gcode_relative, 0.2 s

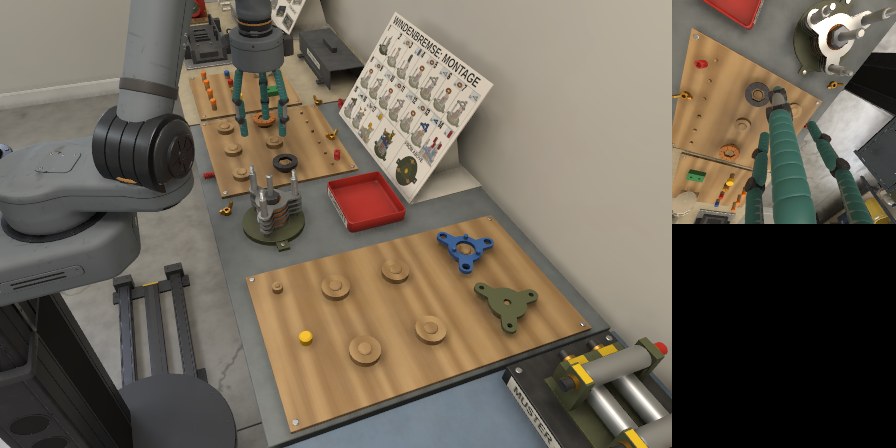R 434 235 1000, -1 -1 -100, -32 -95 1, 77. Base. Camera 247 -659 1549, 27 68 -68, 93 -36 1

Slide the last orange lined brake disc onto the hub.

G91 G1 X9.9 Y45.0 Z-10.2
